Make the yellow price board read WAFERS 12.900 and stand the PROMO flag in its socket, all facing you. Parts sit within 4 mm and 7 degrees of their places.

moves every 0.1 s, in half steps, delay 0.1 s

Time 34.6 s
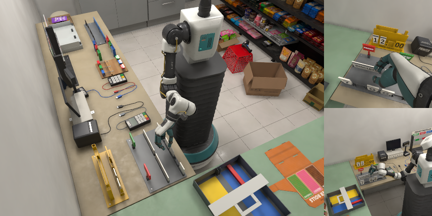C549 R507758412516588455406500465018t515530624i524564625m506564625r490540566l479539559e513758512

R530522516
R536528518t500504500i500495500m500495500
R529532514
R516530510t500504500i500495500m500495500
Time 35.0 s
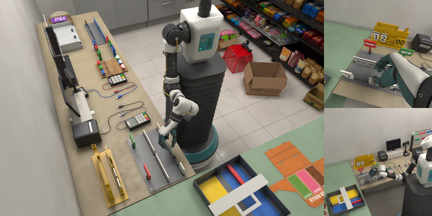C549 R513764415517588455406500465012t515533624i524560626m506560626r490540566l479539559e520759517

R505526506t500504500i500495500m500495500
R504522503i500495500m500495500
R503512501t500504500i500494500m500494500
Rt500502500i500494499m500499499
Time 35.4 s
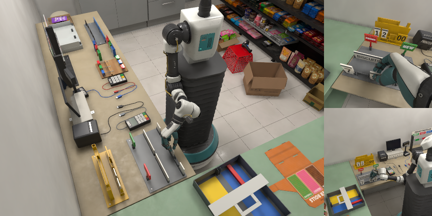C549 R514769416516588455406500465004t515536624i524555626m506555626r490540566l479539559e520760519

Rt501505498i499498499m500497498
Rt501512496i498497498m499494497r500500497l500500498
Rt502517494i498494497m499492496l501500497
Rt502515494r500500497
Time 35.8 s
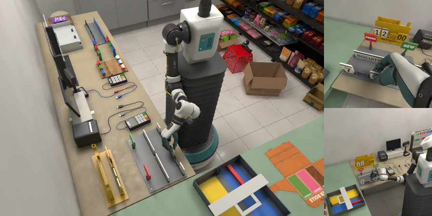C549 R514770416517588455406500465000t515538624i523553625m506554625r490540564l479539558e520760520

Rt502515494i498492497m500491495r500500497l501501497
Rm500491496r500500497
R501494502r500500497l500500498
R501480502i499493497r500501497l500500498
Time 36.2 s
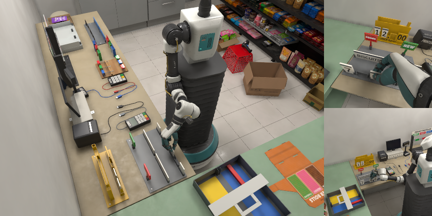C549 R514769416516588455406500465000t515538624i523553625m507554625r490540560l479540554e520760519

R501462502
R501442502r500501498l500501498
R496428500
R474416493
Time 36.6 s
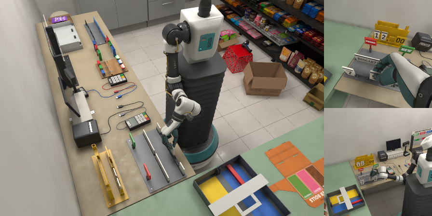C549 R513759416517588455406500465000t515538624i524553625m507554625r490541557l478541552e521759515

R449416487r500501499l500501499
R427438483
R414464480
R410484480r499501499
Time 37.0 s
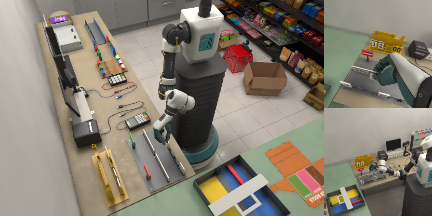C549 R497747411517588455406500465000t515538624i524553625m507554625r490542556l478542551e503754506

R410492480
R412494481
R410494480
R407494479
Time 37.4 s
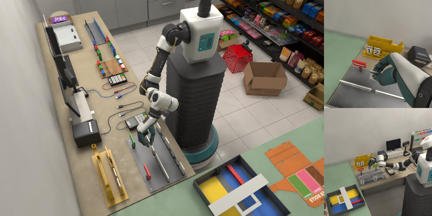C549 R478747407517588455406500465000t515538624i524553625m507554625r490542556l478542551e477744506

R401494476
R397494473
R396492471
R394492470
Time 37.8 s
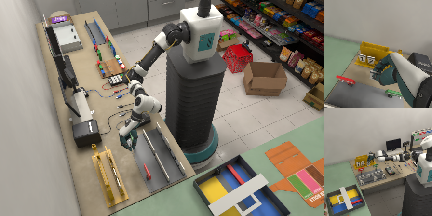C549 R456746401517588455406500465000t515538624i524553625m507554625r490542556l478542551e456727508

R398494470
R414502476
R436512483
R462522490
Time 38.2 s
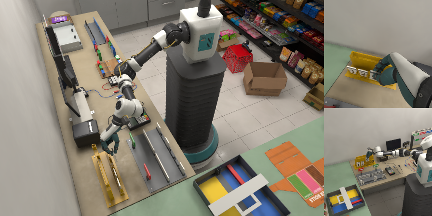C549 R440747396517588455406500465000t515538624i524553625m507554625r490542556l478542551e450718508

R482524495
R496516500
R501504502
hold
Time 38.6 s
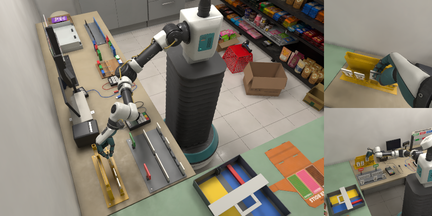C549 R438751395517588455406500465000t515538624i524553625m507554625r490542556l478542551e452721507

hold
R503498501499498507500
R504502500499496512500
R504506500
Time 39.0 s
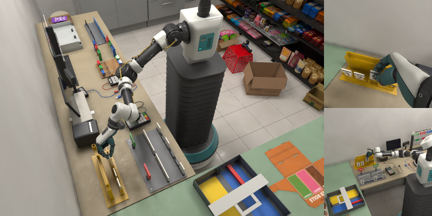C549 R438752395514588455407496464000t515538624i524553625m507554625r490542556l478542551e453722507

R503510501499498503500t500515495i498494498m499491495r500501500
R501512502
R502516504
R502520504496500506500
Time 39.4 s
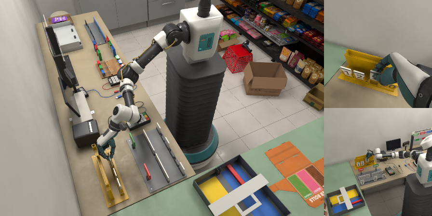C549 R438756395513588455407494463000t515539624i523554625m507554625r490543556l478542551e454724508

R504526503495500512500
R504528503493500517500
R504528503491500518500
R504524503495500512500
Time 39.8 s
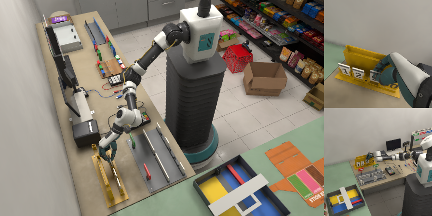C549 R438762395503587450409482463000t515539624i523554626m507553625r490543556l478542551e458731509

R504518503498500505500
hold
R501500502
hold
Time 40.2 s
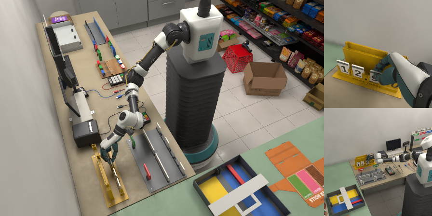C549 R438764395502586450409481463000t515539624i523554626m507554625r490543556l478542551e460733510

hold
Rt500507498i500496499m499495498
R501498502t500499500i500499500m500499500
Rt500498500i500502500m500502500
R501494502t500496500i500504500m500504500
R503480501t500495500i500508500m500508500r500499502l500499501
